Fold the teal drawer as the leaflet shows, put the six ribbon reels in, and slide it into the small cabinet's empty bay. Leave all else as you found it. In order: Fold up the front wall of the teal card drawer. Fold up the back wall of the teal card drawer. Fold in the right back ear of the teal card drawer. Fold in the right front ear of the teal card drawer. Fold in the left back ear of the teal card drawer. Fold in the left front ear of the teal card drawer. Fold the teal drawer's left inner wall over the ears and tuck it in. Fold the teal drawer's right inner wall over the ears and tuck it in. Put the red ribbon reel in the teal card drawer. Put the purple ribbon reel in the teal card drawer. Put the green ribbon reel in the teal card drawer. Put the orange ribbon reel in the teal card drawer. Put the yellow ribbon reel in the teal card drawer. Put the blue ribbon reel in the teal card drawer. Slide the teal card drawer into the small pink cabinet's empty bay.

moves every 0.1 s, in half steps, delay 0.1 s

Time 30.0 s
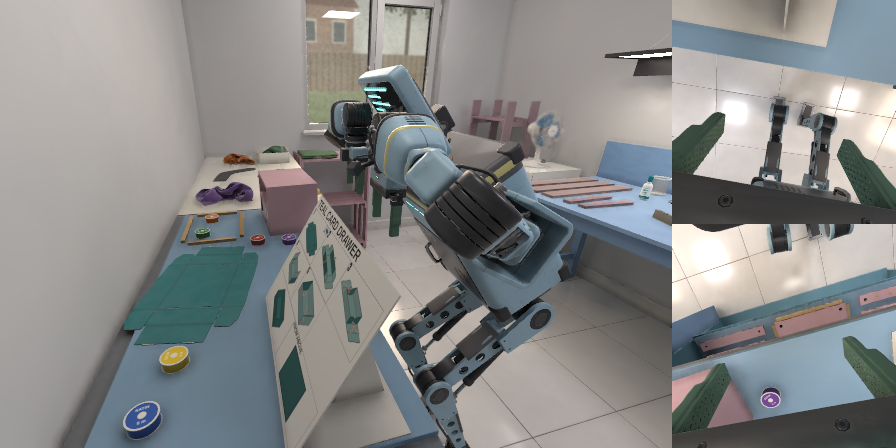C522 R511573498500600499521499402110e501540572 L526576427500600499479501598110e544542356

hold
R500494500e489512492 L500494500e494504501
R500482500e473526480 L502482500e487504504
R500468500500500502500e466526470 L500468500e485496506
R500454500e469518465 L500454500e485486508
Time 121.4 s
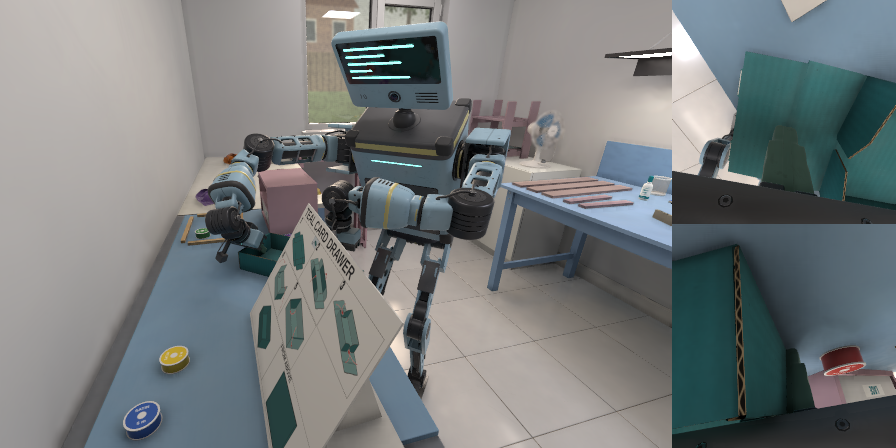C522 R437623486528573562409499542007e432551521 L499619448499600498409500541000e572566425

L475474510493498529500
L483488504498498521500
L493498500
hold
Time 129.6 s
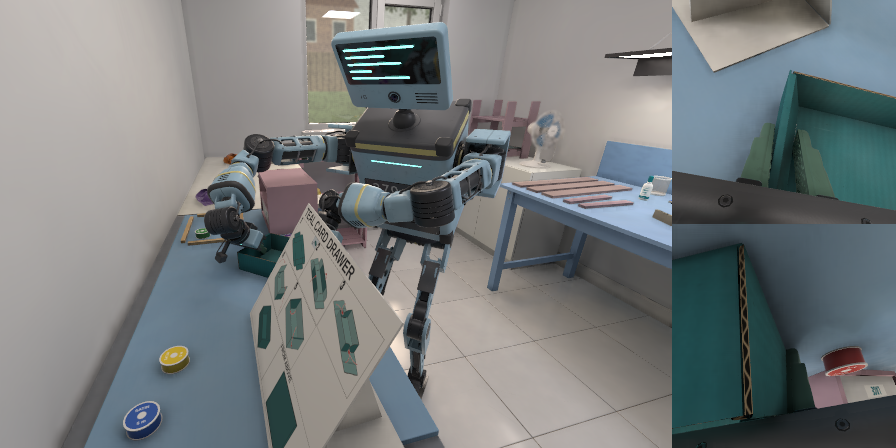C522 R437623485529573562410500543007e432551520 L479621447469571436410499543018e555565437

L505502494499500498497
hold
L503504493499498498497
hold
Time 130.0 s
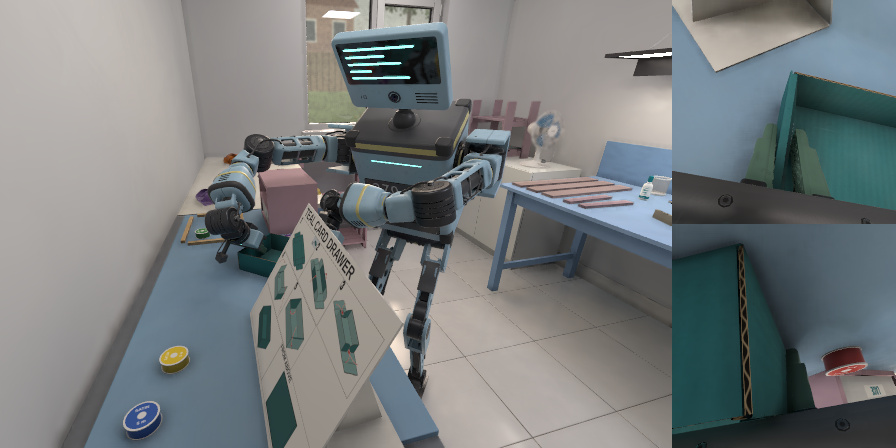C522 R437623485528573562409500542007e432551520 L480621447469571437410499544014e556565436

L501502494499498498497
hold
L498504494499498498497
hold
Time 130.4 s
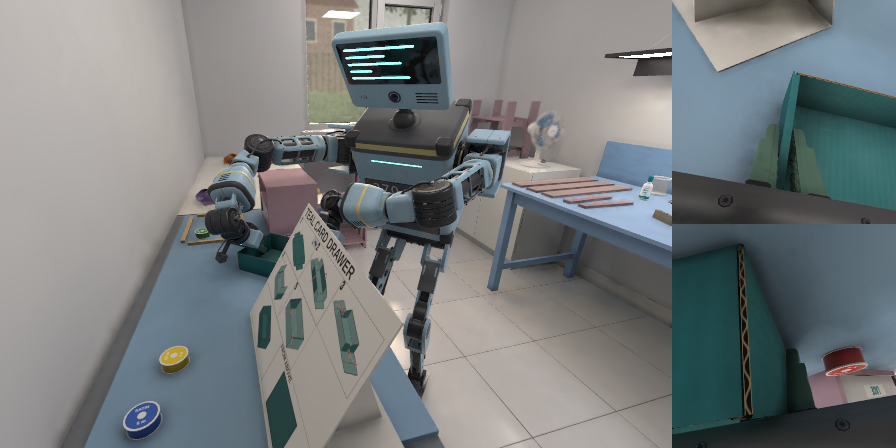C522 R437623485528573562409500542007e432551520 L480621447469571436410499543010e556565436

L497504495499498498497
hold
hold
L496502498
L496500498500500500497
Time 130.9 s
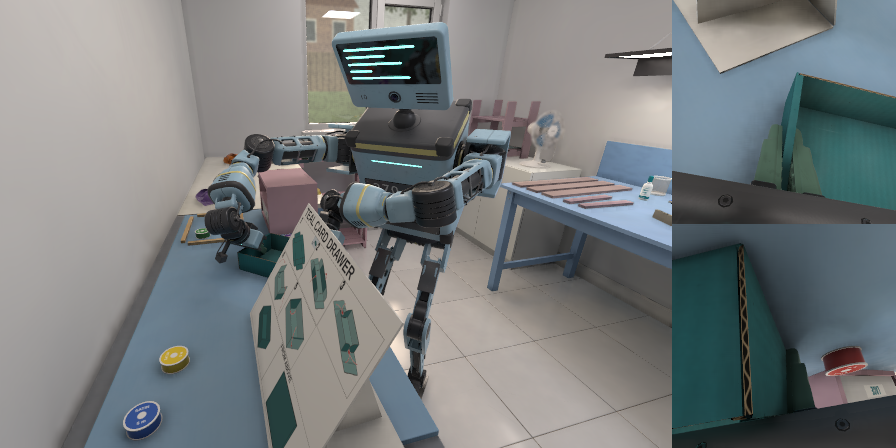C522 R437623485528573562409500542007e432551520 L481621447470570436410500543006e556565436

L496500498500500500505
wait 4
L496506498500498500509
L498510497
L498516497
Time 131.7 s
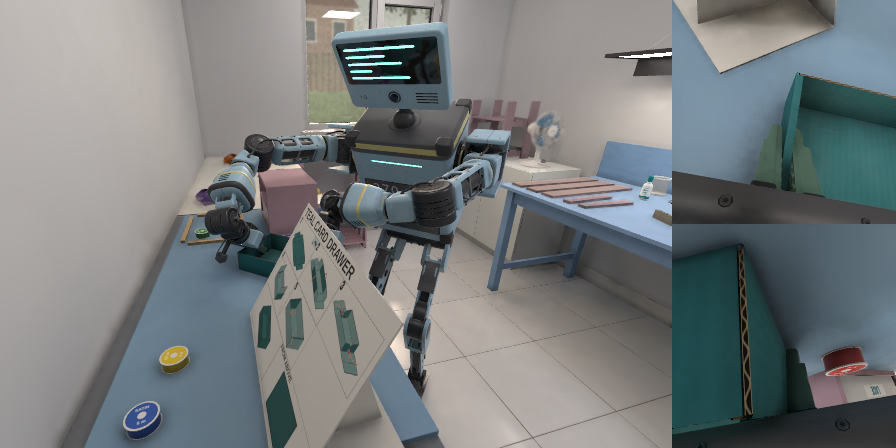C522 R437623485528573562409500542007e432551520 L481621447470570436410500543006e556566436

L498520497
L498524497
L498526497
L498530497502500499500
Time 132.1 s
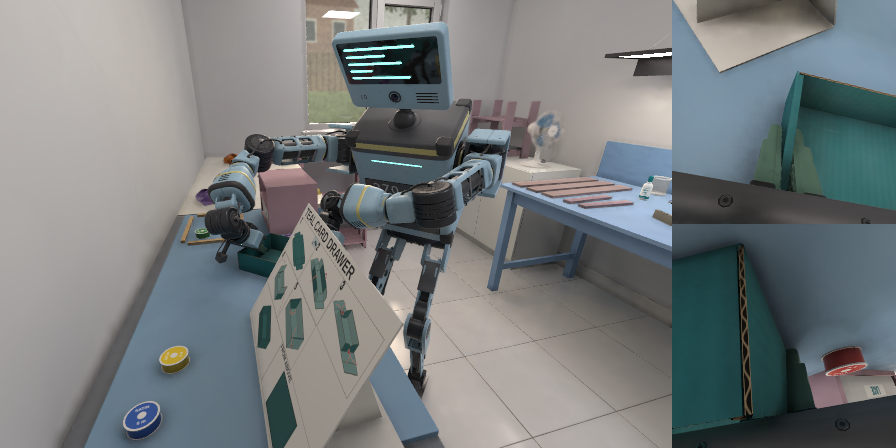C522 R437623485528573562409500542007e433551520 L481622447470570436410500543007e556566436

L498532497
L498530497500498500500
L497532495
hold
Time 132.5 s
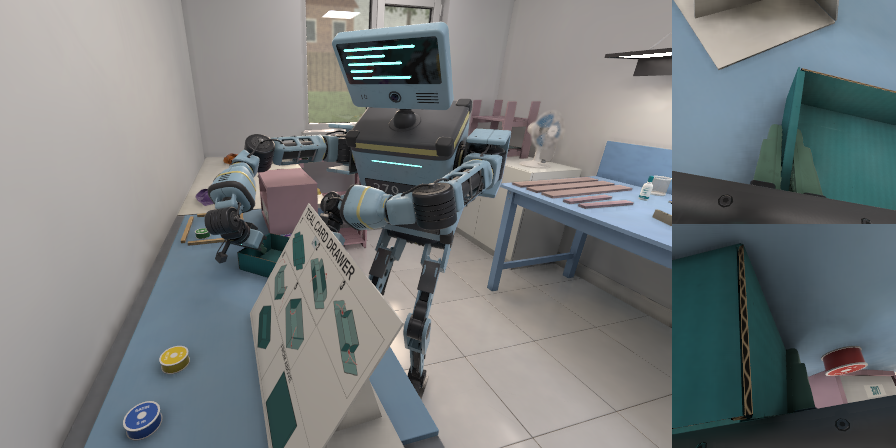C522 R437623485528573562409500542007e433551520 L481623447470571437410500543007e556567436

L497530495
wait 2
R503502512507500495510 L497510495498498501510e497498502
R505490514507502495518 L497494495498500501518e497488499
R502486511 L497486495
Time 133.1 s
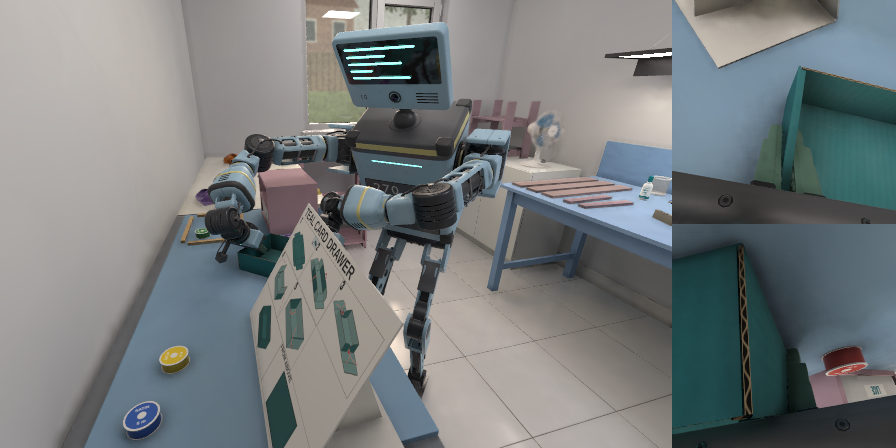C522 R438623486530573562410500543023e432551522 L481623447470572437410500543017e556566436

R502484503 L499482498
R501474502 L500472500498498501500
R499462503 L500456500
R496444508 L504432499
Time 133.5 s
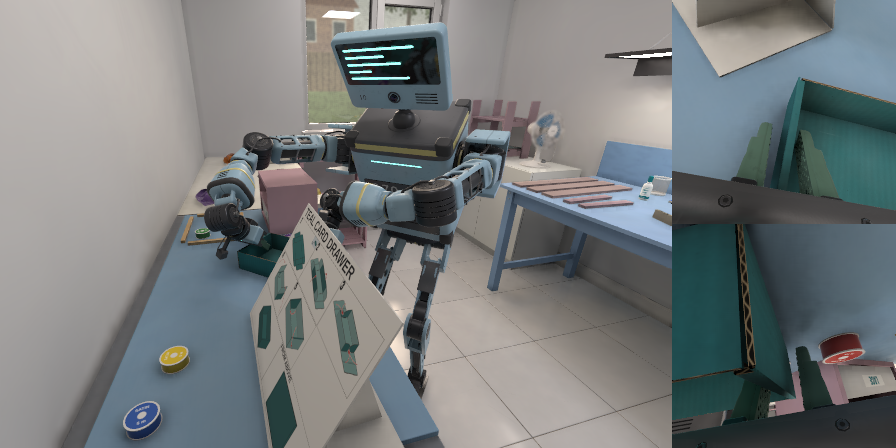C522 R438619487530571563410500543025e431549522 L480619446470571436410500543025e556564436

R492434517500500500512 L513416494500502500504e515448483
R488452528495504503500 L538418481500506500500e539446466
R486480536487508506529 L562434470500510500504e566458452
R487498533481512511500 L578456458500512500500e590472443
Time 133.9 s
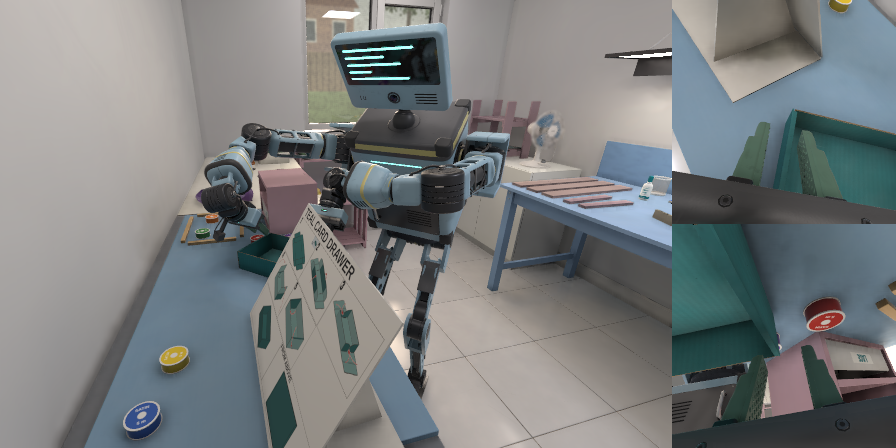C522 R436607492530574560411500545044e427541533 L486600444468571437411500546033e565552428

R488504525476514514525 L588474452499512498504e602482444
R490508524474516515500e482482580 L593484451500514500500e614486451
R489508522472516516508 L593490451500514500504e624486458
R487510523474516518500 L594496450500514500500e629492469
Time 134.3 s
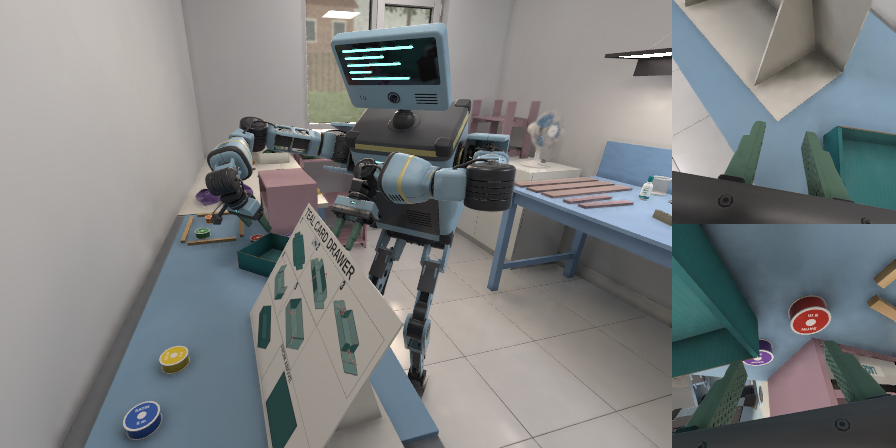C522 R433608498527587542416500555079e423537551 L506594434461571441416499555041e590548417

R488510525476516519500e490514584 L594502453500512500500e632504480
R488506525476516519500e493522585 L594502453499512498500e635506492
R487504523475516520500e498522582 L593502451499514498500e643502506
R489504522478514517500 L594504450500514500500e650506521
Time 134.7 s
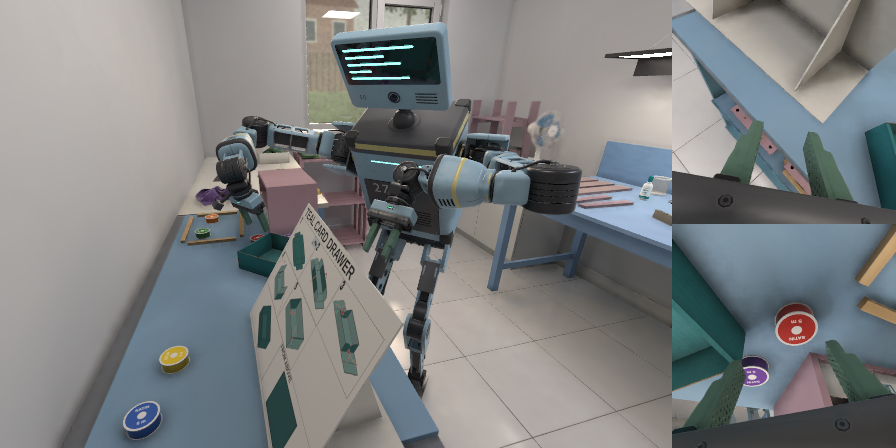C522 R431609502519595524423500563079e421539565 L524594424456570444422500562041e613549415

R492504517483512514500 L594506453500514500500e650508535
R494502509490508510500 L591506452500512500500e640508549
Re501504512 L586502456500512500500
L566504465500510500500
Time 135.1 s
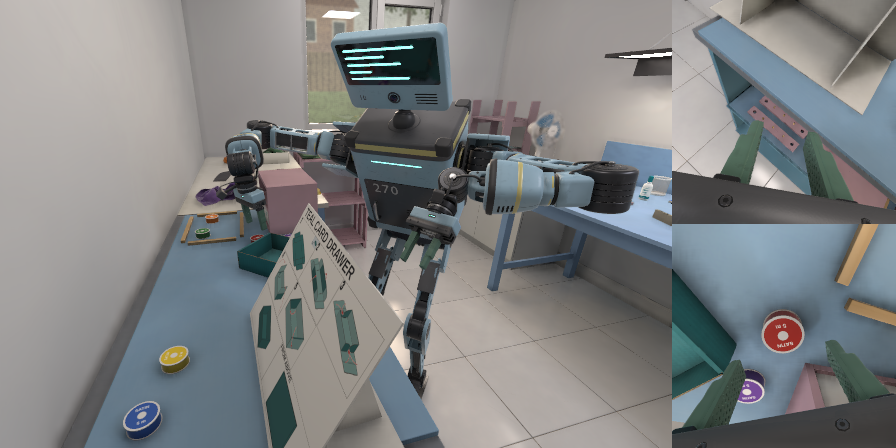C522 R429610506510599510429500570079e422543577 L545595414450570449429500570041e646550422

L545504477
L521498488500502500500
hold
hold
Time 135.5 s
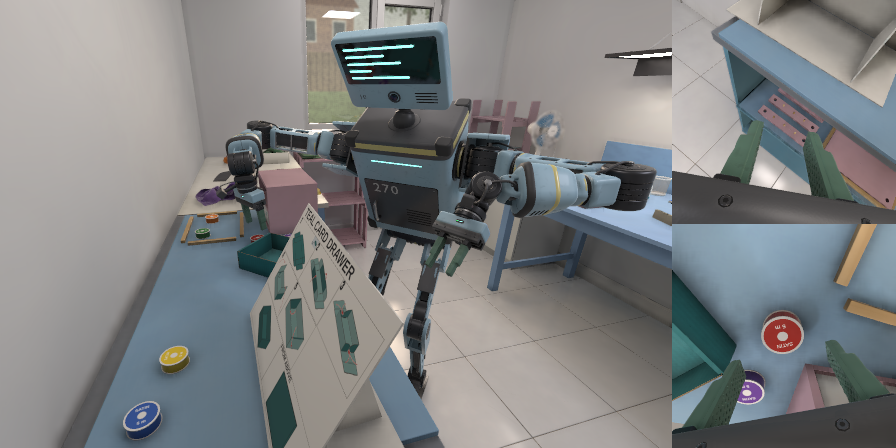C522 R429610506510599510429500570079e422543577 L555595409447570453433499574041e661552431

R500518500500500500496
R500538500
R500552500
R500556500500500500496
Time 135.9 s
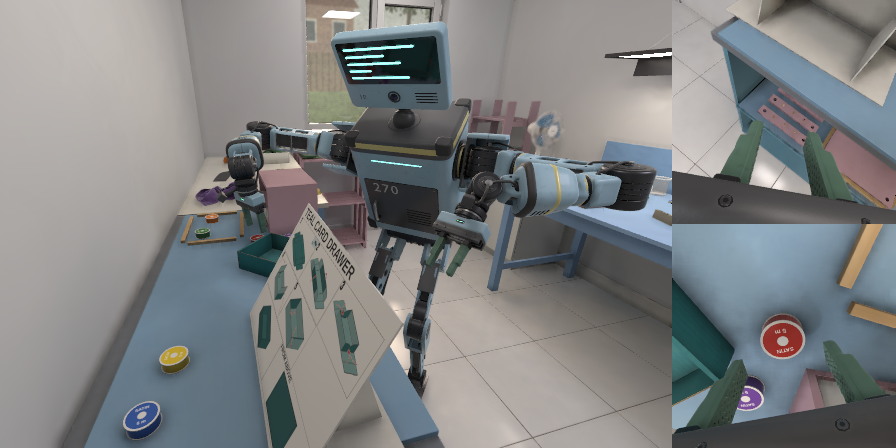C522 R429614506510599510429500570075e422544577 L555595409447570452433500574041e661552431

R500550500
R500538500500500500495
R501520502
hold
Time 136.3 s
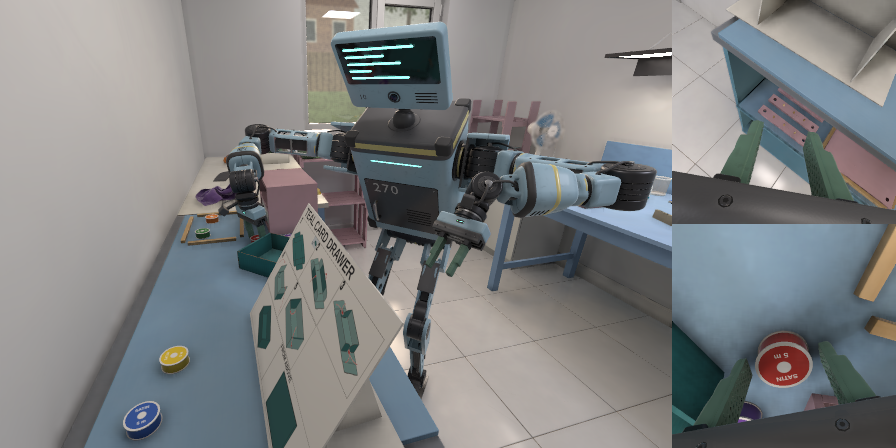C522 R429624506510599510429500570066e421547575 L555595409447570452433500574041e661552431

hold
R500500500500500500496
hold
R500500500500500500496
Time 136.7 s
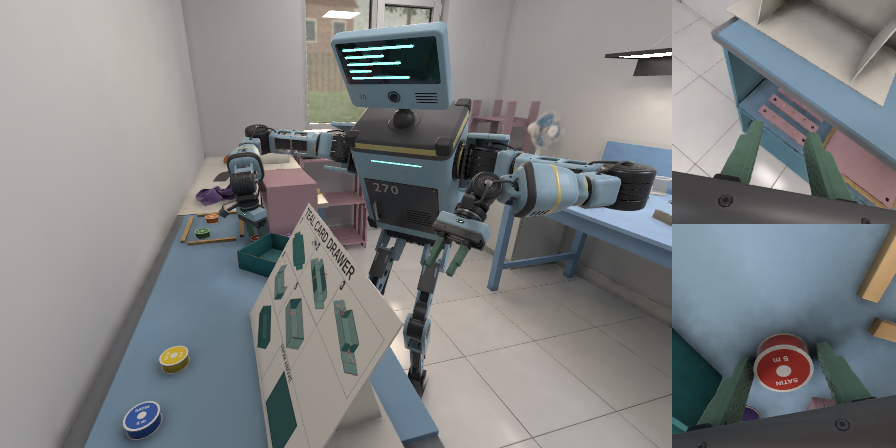C522 R429625506510599510429500570062e421548575 L555595409447570452433500574041e661552431

hold
R500500500500500500496
hold
R500500500500500500496
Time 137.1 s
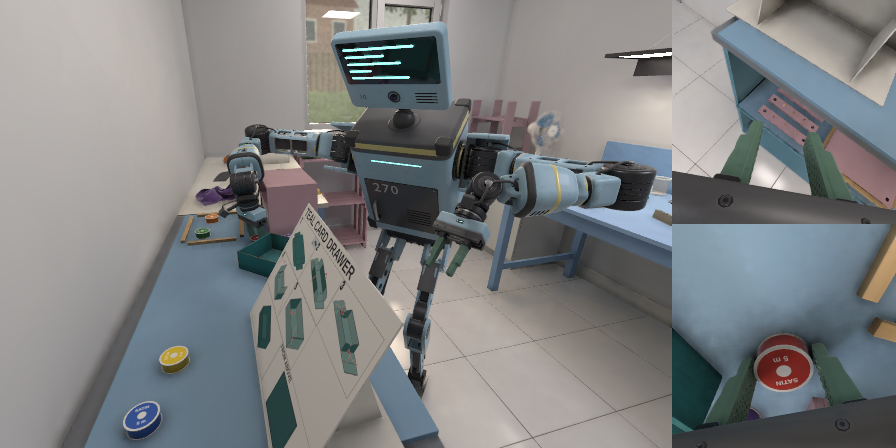C522 R429625506510599510429500570054e421548575 L555595409447570452433500574041e661552431

hold
R500500500500500500496
hold
R500498500500500500496
R500480500
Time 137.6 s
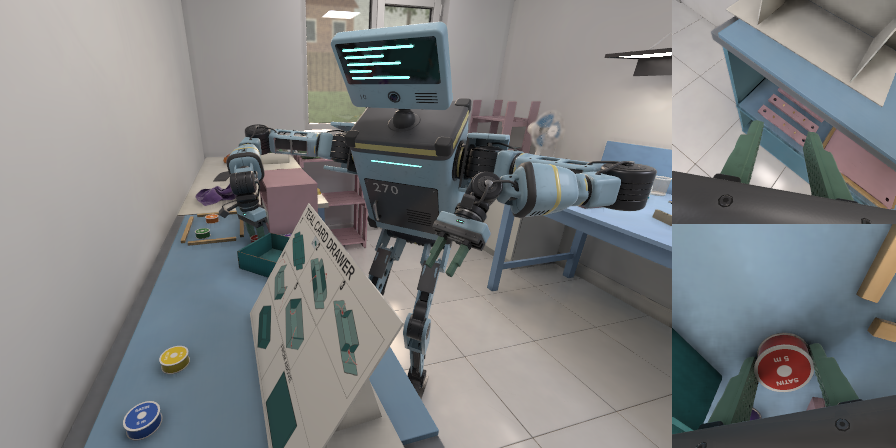C522 R429625506510599510429500570050e421547575 L555595409447570452433500574041e661552431

R499458498
R502442492500496500500
R506434484500492500500e502472489
R511444473501480502500
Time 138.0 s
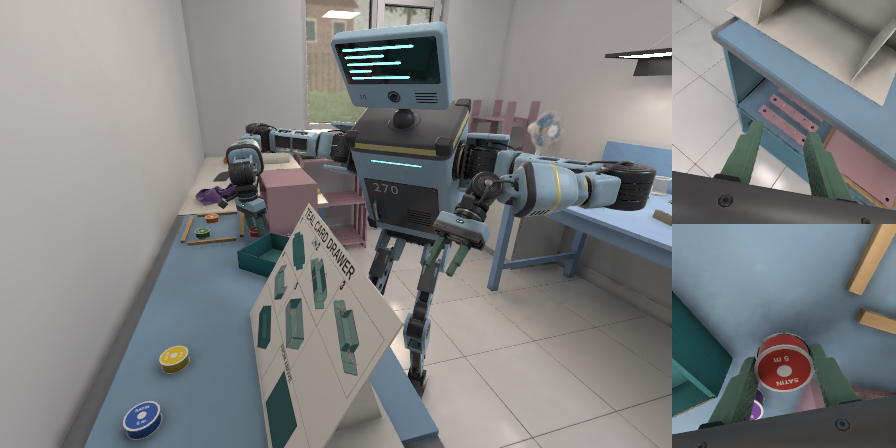C522 R429613505510599510427500568050e422544575 L555595409447570452433500574041e661552431

R513462462501468502500
R515478455502464499500
R516486453499464498500
R517490450499464498500
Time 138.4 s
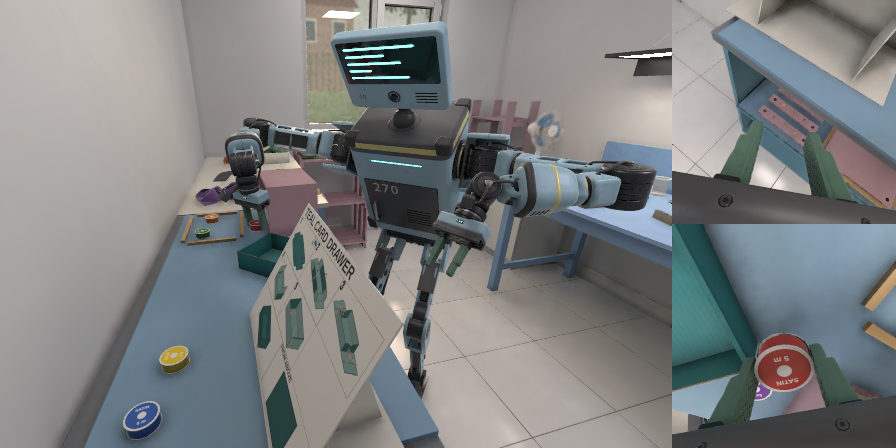C522 R432607497507599512413500550050e421540567 L555595409447570452433500574041e661552431

R518494449500464500500 L500500500
R518498449500464500500
R518500449498462501500
R517502450498464501500
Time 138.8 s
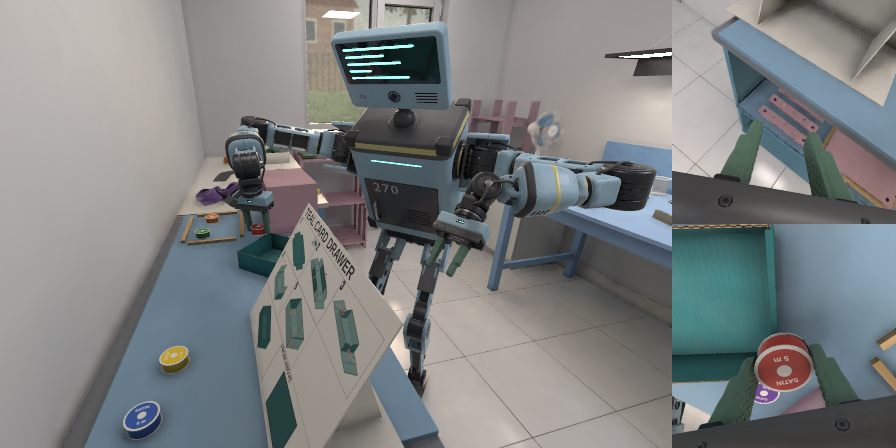C522 R436606485503599514403500524050e422538554 L555595409447570452433500574041e660552431

R515504448500464500500e514492442
R517504447500464500500e515494444
R518502449500464500500e516498445
R517502454499466498500e516496453
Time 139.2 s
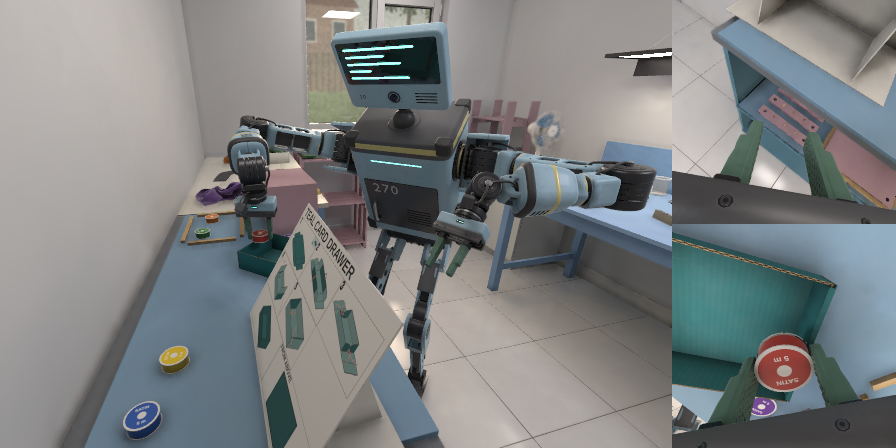C522 R440607474499599514400500496050e425537542 L555595409447570452433500574041e660552431

R513504462499472498500e512502465
R507502478
R503500493498496501500
hold
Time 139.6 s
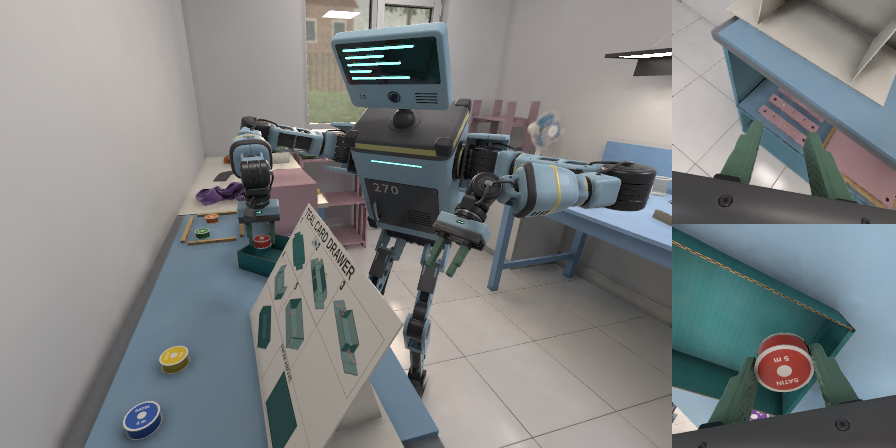C522 R442607467497599514402500480050e428537533 L555595409447570452433500574041e660552431

R498500501500500500500
hold
R500504500500500500492
R499514498
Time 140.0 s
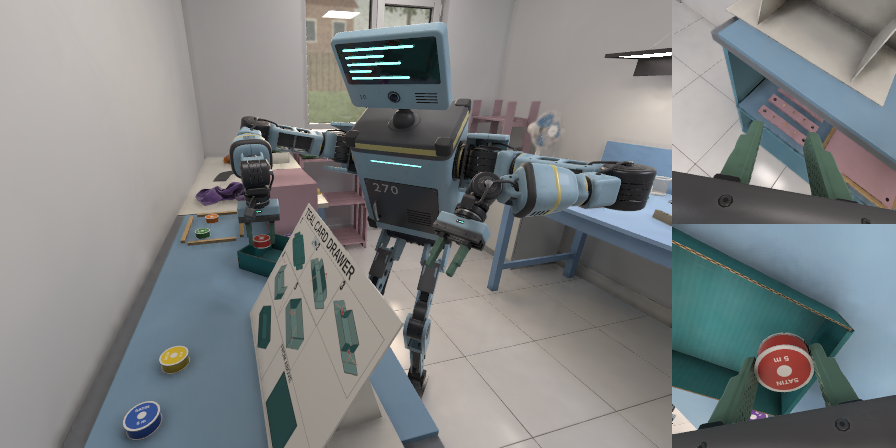C522 R442608467497599513402500479050e428537534 L555595409447570452433500574041e661552431

R499530496
R499546496500500500504
R499556498
R500550500
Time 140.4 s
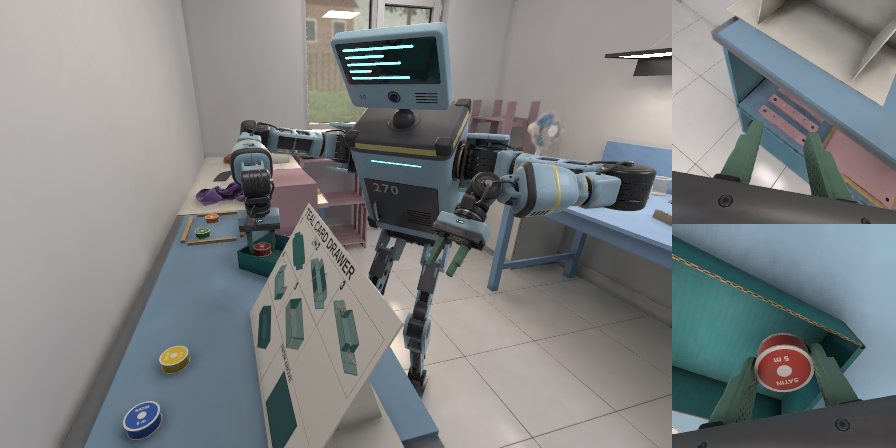C522 R442615466497599513402500479050e428540532 L555595409447570452433500574041e661552431

R501540502
R500530500
R500524500500500500510
R500514500500500500508
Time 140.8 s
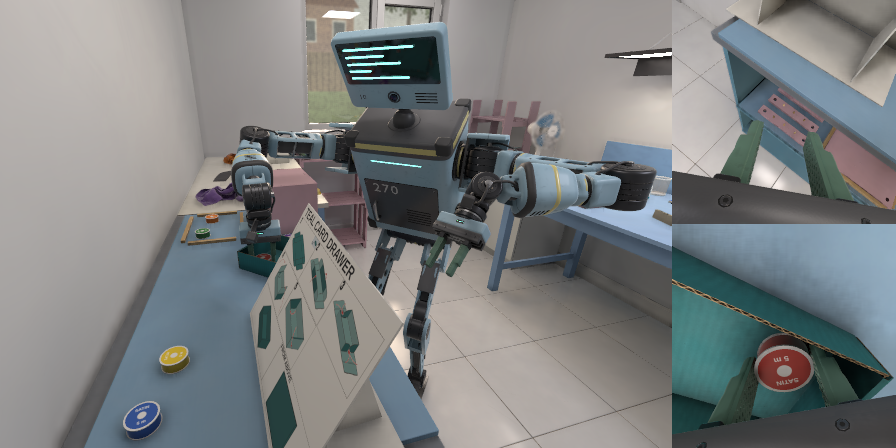C522 R442624466497599513402500479057e428545531 L555595409447570452433500574041e661552431

R500502500
R500480500
R501456502500500500504e499474506
R506436515500498500500e498462518
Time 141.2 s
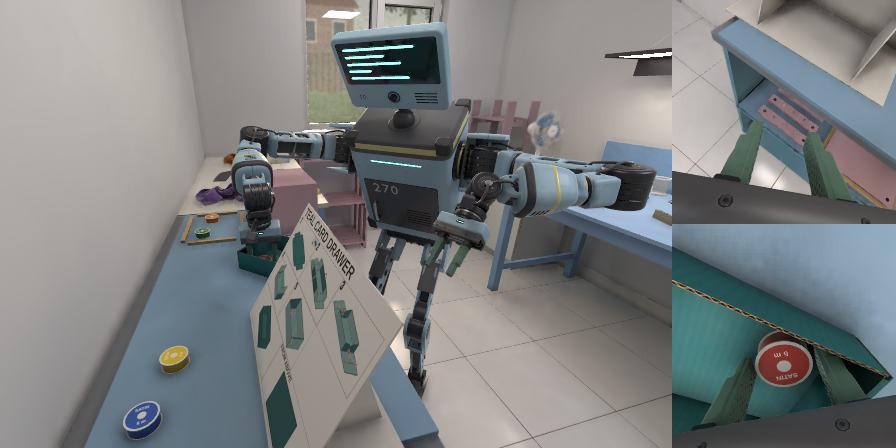C522 R442622466497599513402500479058e428545531 L555595409447570452433500574041e661552431

R512424535500496500514
R518438565500490500500
R527464588502486499506
R531484598502484499500
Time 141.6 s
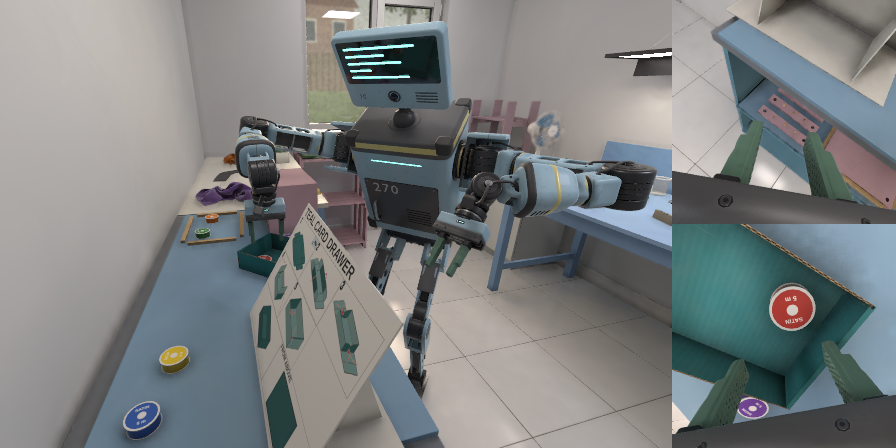C522 R445608477496599513404500473079e426537540 L555595409447570452433500574041e661552431

R530496601500484500500e486498582
R532502599500484500500
R530504593502484499500
R523504572502488499500
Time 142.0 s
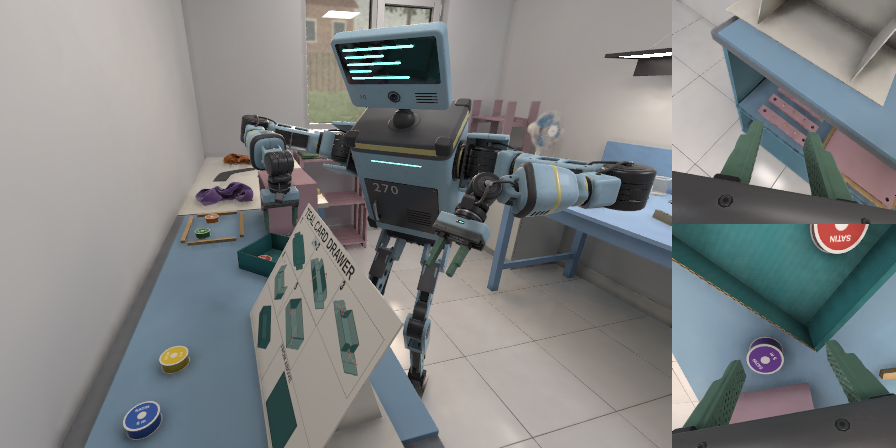C522 R453607501494599512408500460079e422538562 L555595409447570452433499574041e661552431

R515504550502492499500
R507502524
hold
hold
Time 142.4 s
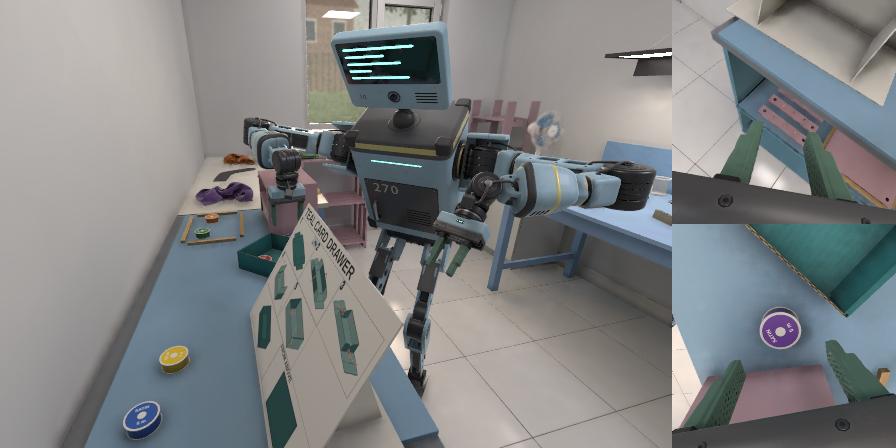C522 R455608508494599512410500457079e421540568 L555595409447570452433500574041e661552431

R502518499501500502494
R503538498500500500489
R503550498e498512487
R502556499500500500500e499512481
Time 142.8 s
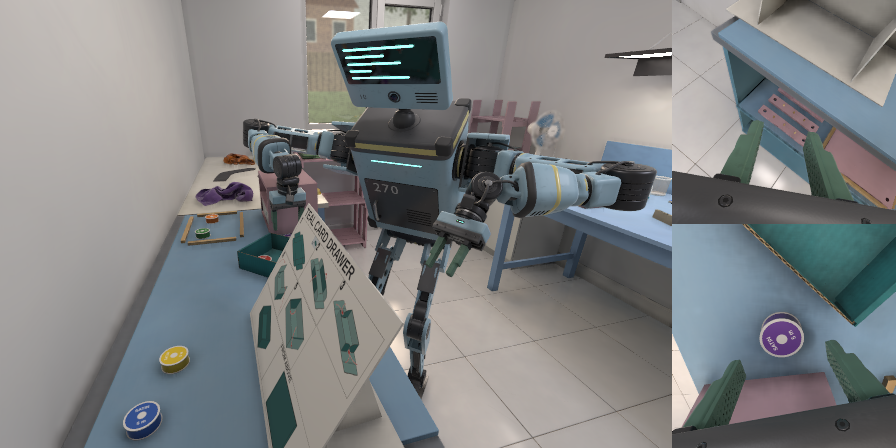C522 R455613507494599513410500457079e421541566 L555595409447570452433500574041e661552431

R502550499
R500538500
R500520500
hold
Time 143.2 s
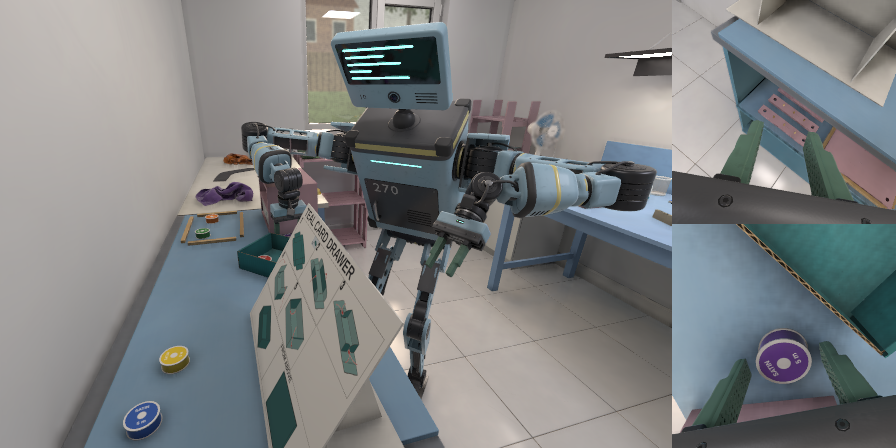C522 R456623507494599513410500457068e421544563 L555595409447570452433500574041e661552431

R500500500
R500500500500500500480
hold
hold
hold
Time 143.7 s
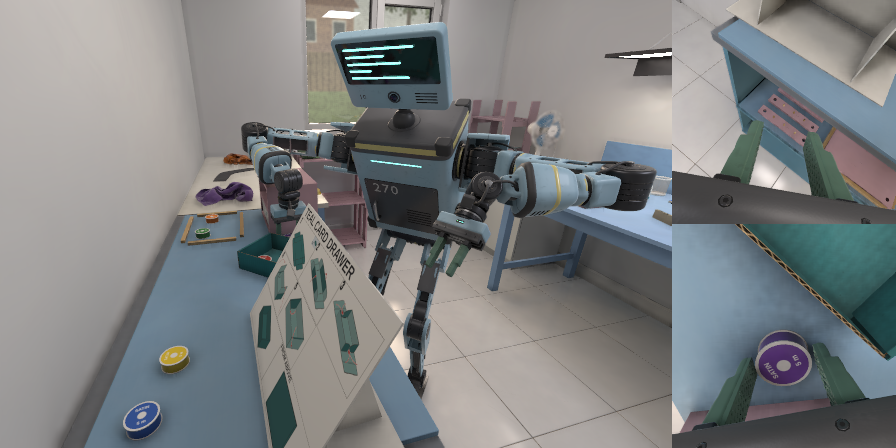C522 R456623507494599513410500457050e421544563 L555595409447570452433500574041e661552431

R500496500500500500497
R500482500
R500464500
R500442493
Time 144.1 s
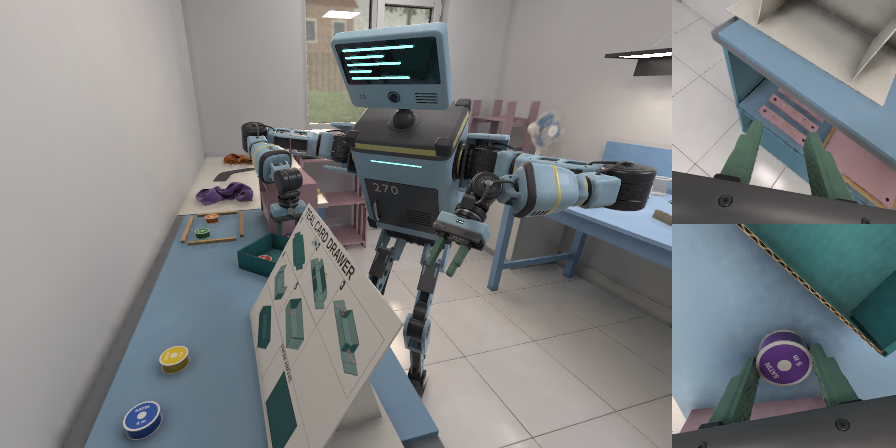C522 R456621507494599513410500457050e421544564 L555595409447570452433500574041e661552431

R502428482
R508434456e507460464
R513452430e511458432
R515474412
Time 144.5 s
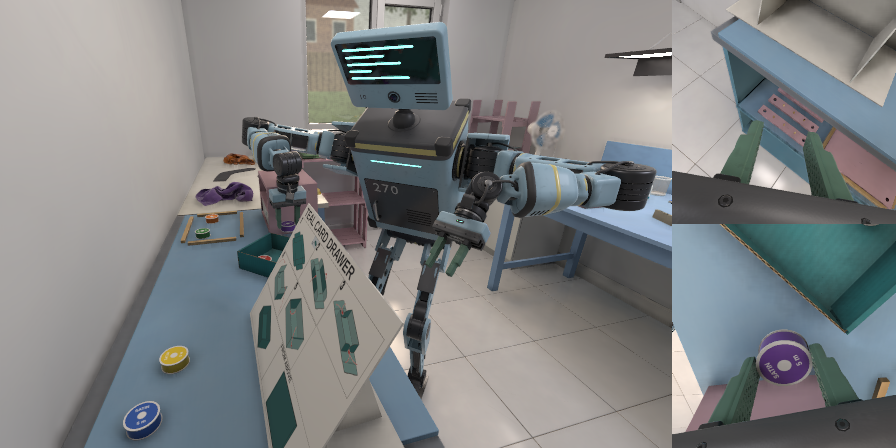C522 R457606500494599512410500457050e423535557 L555595409447570452433500574041e660552431

R516492407500502500500
R515502409
R515506419
R511506439
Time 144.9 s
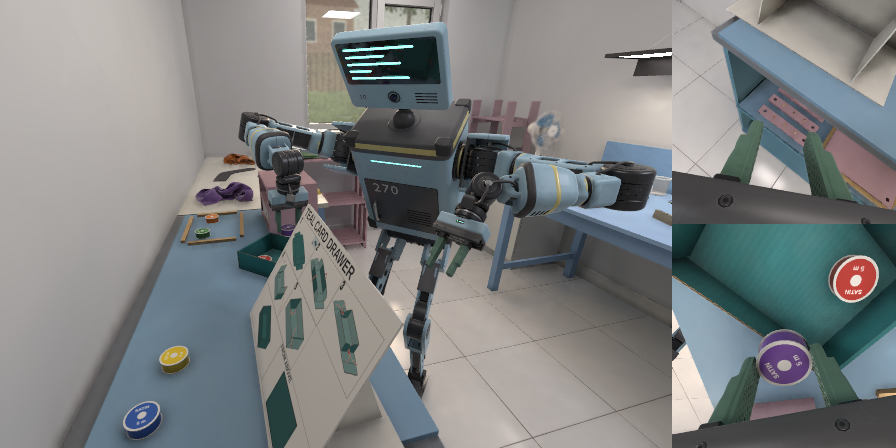C522 R460604480494599513409500458050e427534537 L555595409447570452432500574041e660552431

R508504458
R502500479
R501500494500500500500
hold
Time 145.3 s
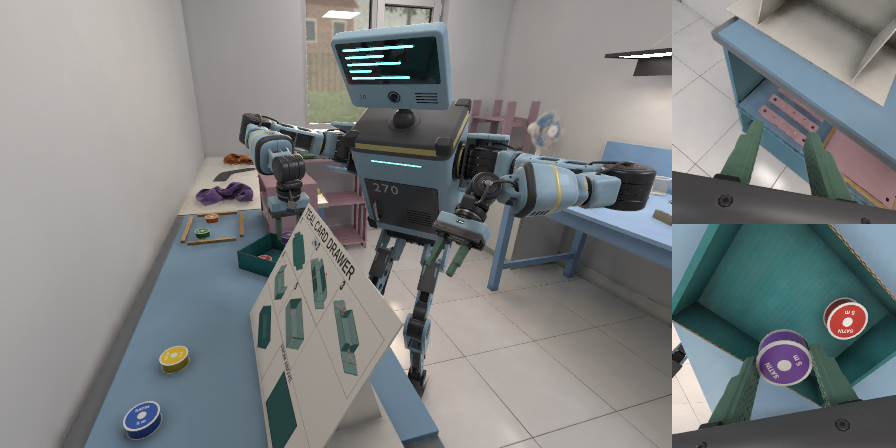C522 R462605472494599513409500458050e429534532 L555595409447570452433500574041e660552431

hold
R499514498e502498496
R499532496
R499548496
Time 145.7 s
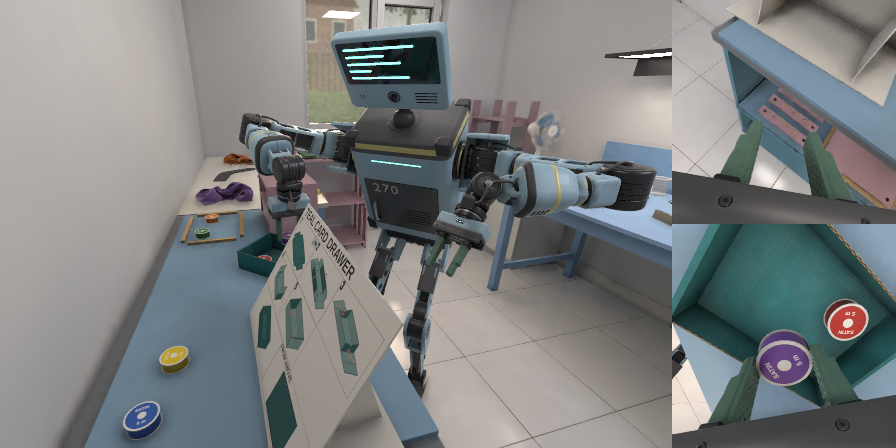C522 R462607472494599513409500458050e429535531 L555595409447570452433500574041e661552431

R499556498
R500550500
R500540500
R500532500
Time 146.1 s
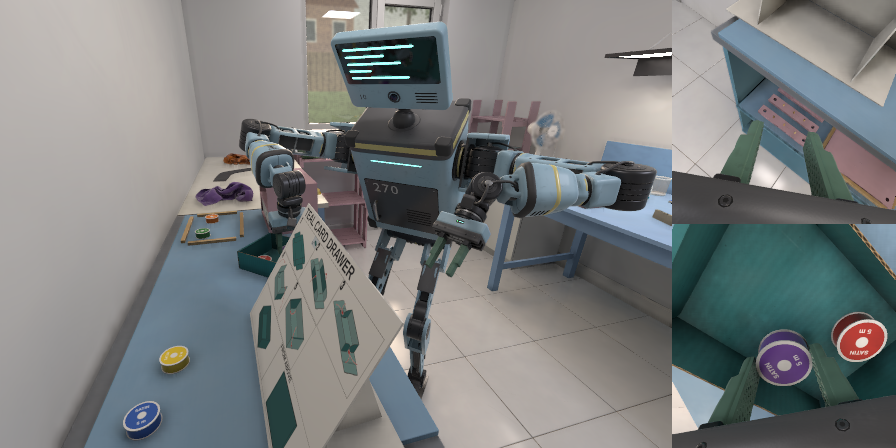C522 R461617472494599513409500458050e429539529 L555595409447570452433500574041e661552431

R500524500500500500508
R500514500
hold
hold
